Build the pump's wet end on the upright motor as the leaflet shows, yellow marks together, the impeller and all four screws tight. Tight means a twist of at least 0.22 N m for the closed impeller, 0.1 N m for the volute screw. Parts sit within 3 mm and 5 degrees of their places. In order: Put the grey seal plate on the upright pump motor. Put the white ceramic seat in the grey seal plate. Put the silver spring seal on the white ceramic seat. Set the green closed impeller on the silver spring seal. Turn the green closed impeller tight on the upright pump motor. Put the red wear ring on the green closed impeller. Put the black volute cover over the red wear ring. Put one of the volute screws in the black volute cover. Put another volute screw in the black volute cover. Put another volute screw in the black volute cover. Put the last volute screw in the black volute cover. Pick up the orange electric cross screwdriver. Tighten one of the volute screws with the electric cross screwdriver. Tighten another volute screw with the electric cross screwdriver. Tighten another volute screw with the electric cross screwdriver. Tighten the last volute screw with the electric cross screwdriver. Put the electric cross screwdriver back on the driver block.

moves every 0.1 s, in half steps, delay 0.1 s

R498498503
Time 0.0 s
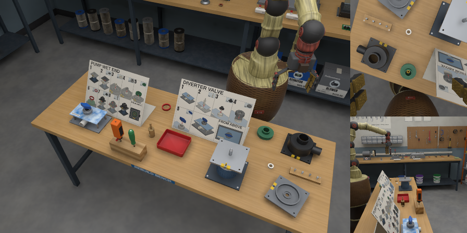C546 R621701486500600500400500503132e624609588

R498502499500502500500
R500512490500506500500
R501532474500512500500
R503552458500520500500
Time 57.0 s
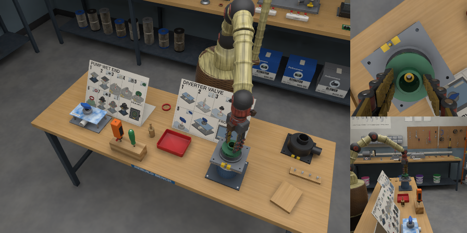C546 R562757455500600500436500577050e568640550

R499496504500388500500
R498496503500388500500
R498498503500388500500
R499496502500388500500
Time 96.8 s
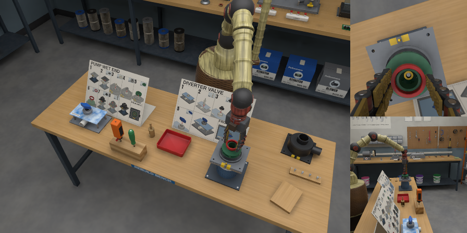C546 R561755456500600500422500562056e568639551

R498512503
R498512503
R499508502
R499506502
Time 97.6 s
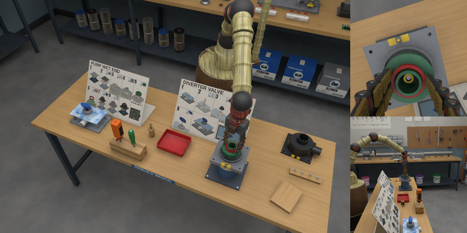C546 R561759456500600500422500562056e568641549

hold
R499500502500500500511
R498498503
R498496503
hold
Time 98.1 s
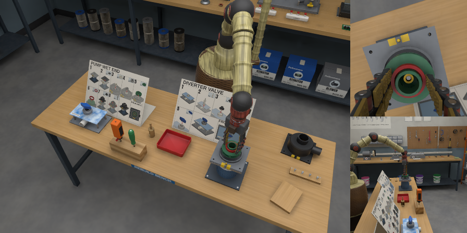C546 R561759456500600500422500562056e568641549

hold
hold
hold
hold
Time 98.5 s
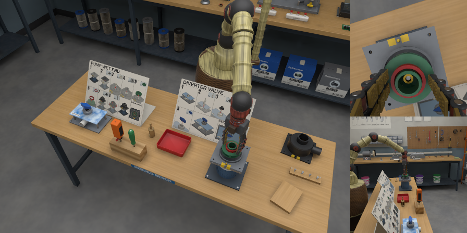C546 R561759456500600500422500562067e568640550

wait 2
R499486502
R499468502
R500440503
R508426506500498500500
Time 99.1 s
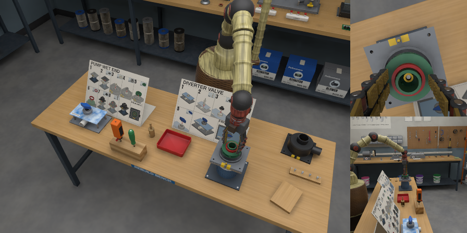C546 R561756455500600500422500562067e568639550

R540438516500490500500
R575468529500480500508
R598498535500476500500
R603512534500474500500
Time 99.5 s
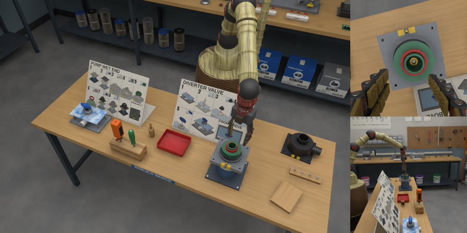C546 R569745459500600499418500557067e572634556

R602520536501474498500
R601524537501474498500
R599524536501474498500
R599526536501476498500
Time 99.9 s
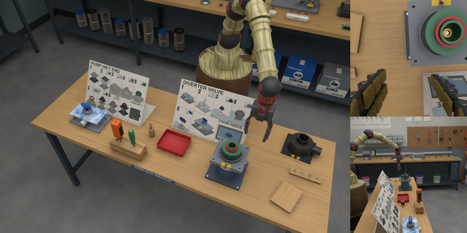C546 R591749466500600500408500540075e580632560

R599528536501476498500
R598530538501474498500
R598528535500474497500
R598528535500476497500
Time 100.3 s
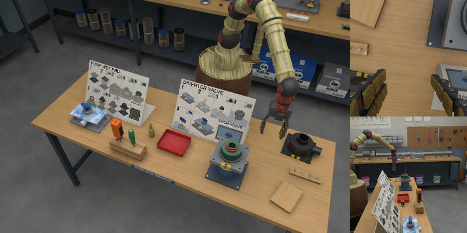C546 R615757474499600500402499520075e592633561

R599528536500476497500
R598528538501474498500
R598528538501474498500
R598528535500476497500
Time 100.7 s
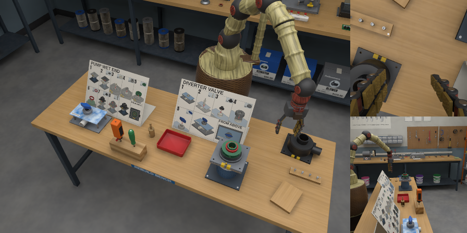C546 R634762480500600500400500504075e599636562

R598528535500476497500
R596530534498476499500
R584536530498478499500
R567540526501482498500
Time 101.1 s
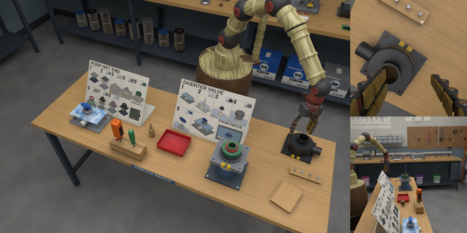C546 R657770488499600500401499484075e613641562

R538534515
R513526506500496497500
R499514504
R498502503
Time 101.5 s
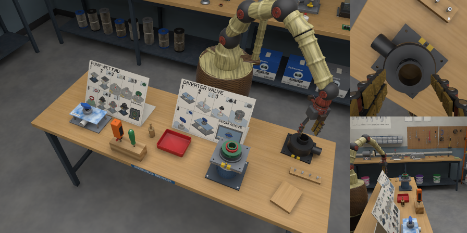C546 R665778490499600500402500478075e617645560

hold
hold
R496504502
R493514503
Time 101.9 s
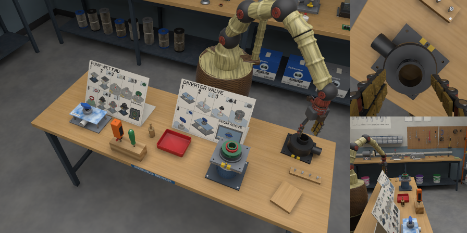C546 R665778491500600500403500478075e617645560

R492526504
R495532504
R498532503
R498530503500500500469
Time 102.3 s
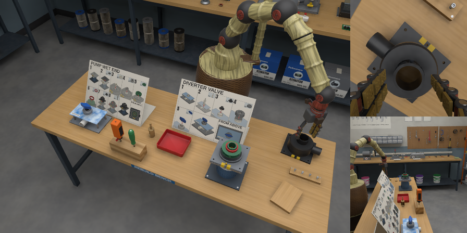C546 R664784491500600500403500478075e617648558

R498526503
R499518502
R499506502
R498500503
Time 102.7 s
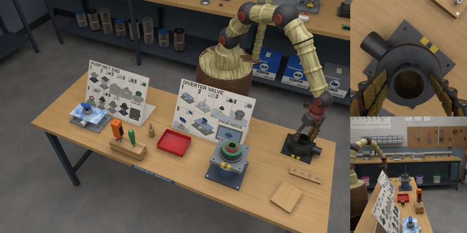C546 R664790491500600500402500478068e619651556

hold
hold
R499484502
R496468502
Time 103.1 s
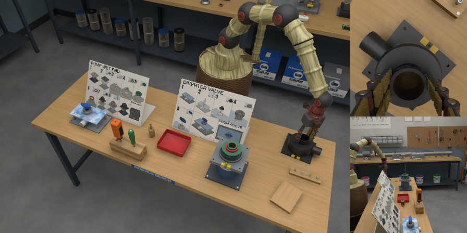C546 R664790491500600500402500478055e619651556

R494438498
R488412499
R479392495
R469386492
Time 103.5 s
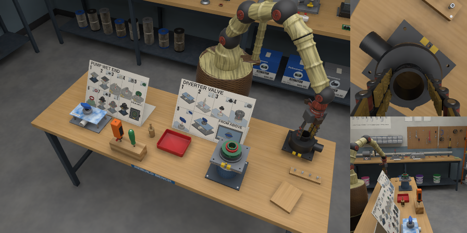C546 R662778491500600500403500478055e614642561

R460388487500498500500
R451394482
R438406480
R424416476
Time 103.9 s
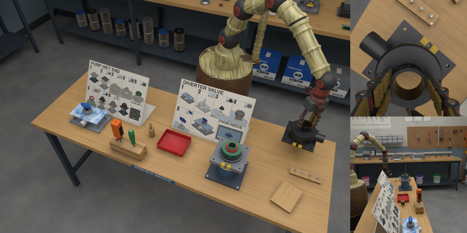C546 R655759488500600500403500477055e608635566

R412430472500498500500
R403442468
R400450468499498502500
R400452468499498502500
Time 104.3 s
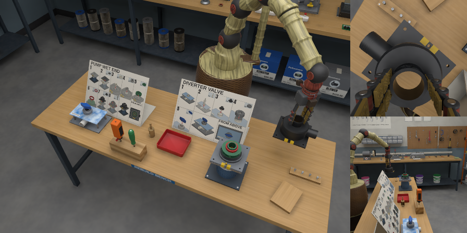C546 R638745482501600501403501476055e598629568

R400452468499496502500
R398454467
R396458468
R396464468500498500500
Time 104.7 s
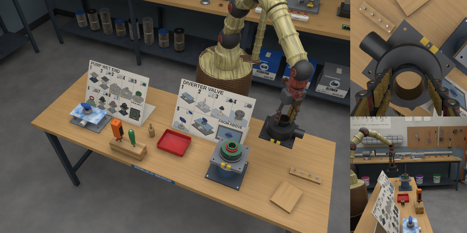C546 R617736475501600500404501473055e589626569

R394472466
R394478466499498502500
R393484468499498502500
R394488466
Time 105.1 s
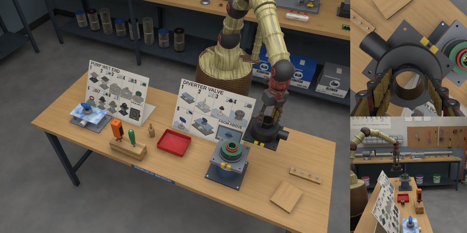C546 R596731467501600501404501472055e581627566

R392492465499498502500
R393496468499496502500
R405498472
R421502476
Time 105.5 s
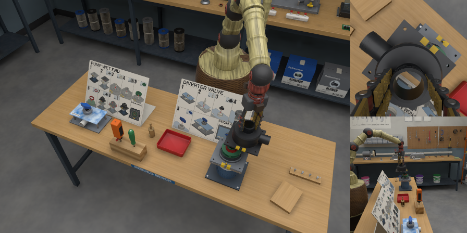C546 R573730460501600501405501470055e573629560

R449516486
R473528493
R492538501
R499538502
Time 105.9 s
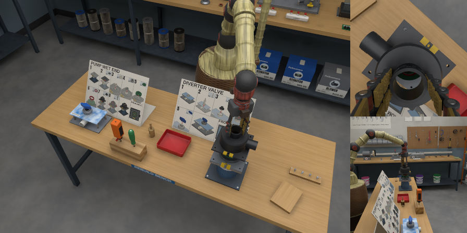C546 R561734456501600500405501470055e568633556

R502540504
R500538503
R499532502
R498522503
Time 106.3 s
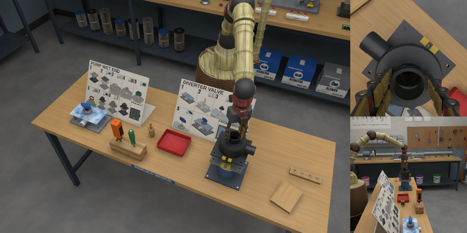C546 R561744456500600500405500470055e568635554

R499510504
R499500504
hold
hold
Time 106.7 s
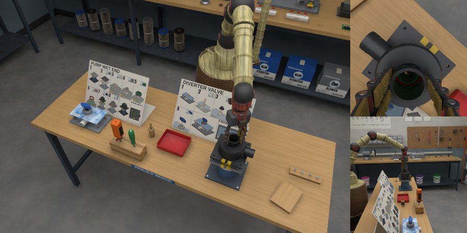C546 R561748456500600500405500470055e568636553

hold
R499498502498498499500
R499502502
R498504503
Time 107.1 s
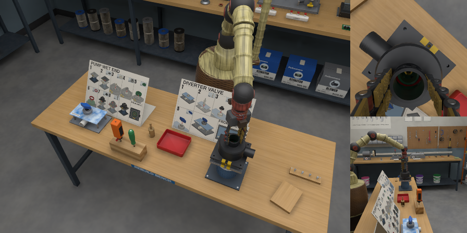C546 R561749456501600500405500469055e568637553

R498504503
R499504502
R499504502
R499504502
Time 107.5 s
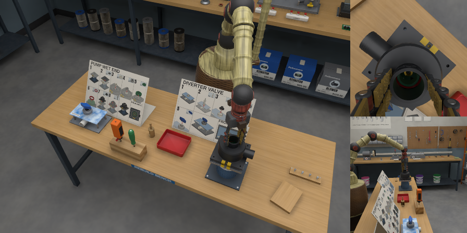C546 R561750456501600500405500469055e568637552

R498504503
R499502504
R499502504
R499500502
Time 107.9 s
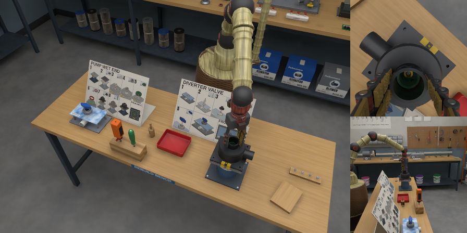C546 R561753456501600500405500469055e568638552

R499500502
R499498502
R498498503
hold
hold
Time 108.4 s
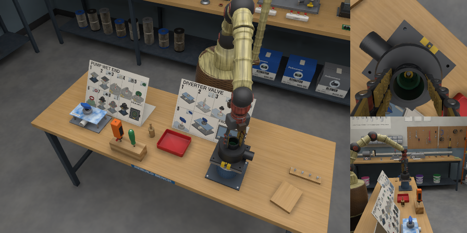C546 R561753456500600499405500469055e568638551

R499498502501500498511
hold
hold
hold
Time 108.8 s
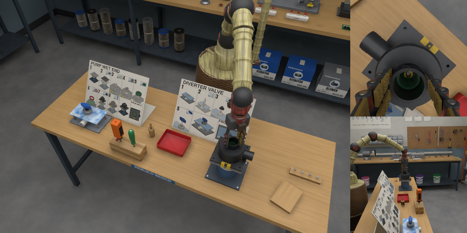C546 R561753456500600500405500469055e568639551

hold
hold
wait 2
R498496503
hold
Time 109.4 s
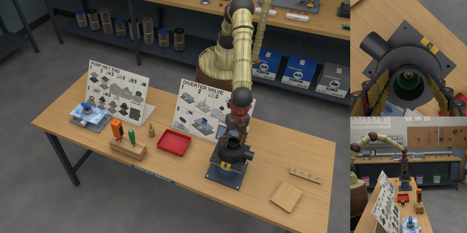C546 R561753456501600500405501469066e568639551

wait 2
R500484503
R500466503
R506438502499498502500
R518424503500494500460
